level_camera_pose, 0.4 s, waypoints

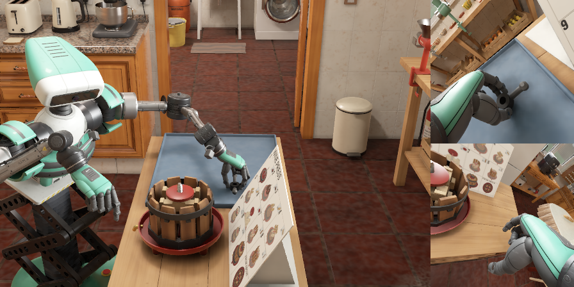R -306 815 1176, 0 100 0, 86 0 -51, 51, tips 15 2 124, 15 92 125, 6 43 74, -10 40 66, -21 39 60. L 65 1004 1612, 0 100 0, -100 0 4, 29, tips 15 -24 125, 24 -69 126, 6 -69 126, -10 -40 66, -21 -39 59. Base. Camera 1030, 0 46 89, 100 0 0
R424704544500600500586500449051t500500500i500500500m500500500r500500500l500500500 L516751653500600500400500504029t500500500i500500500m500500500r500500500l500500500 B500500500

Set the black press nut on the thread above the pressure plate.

Rm500500499l500500499 L516750653500600500400500504011t502476493i498512496m500512495r500500496l501499496
